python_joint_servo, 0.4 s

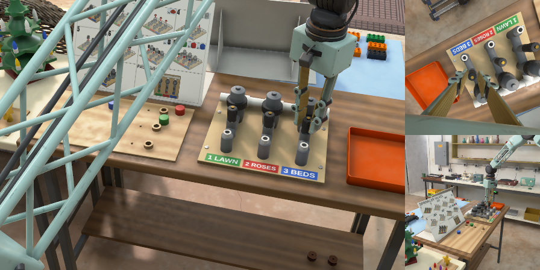R joints 48 54 82 0 44 -168, 642 -676 904, 0 0 -100, 86 51 0, 35. Torso joints 177. Base. Camera -273 -190 1662, 75 -18 -63, -21 -98 3
arm.servo_j([0.835, 0.947, 1.425, -0.003, 0.774, -2.935])
arm.gripper.move(0.035)
torso.move(0.177)
base.move(0.000, 0.000, 0.000)

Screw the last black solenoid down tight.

arm.gripper.move(0.019)
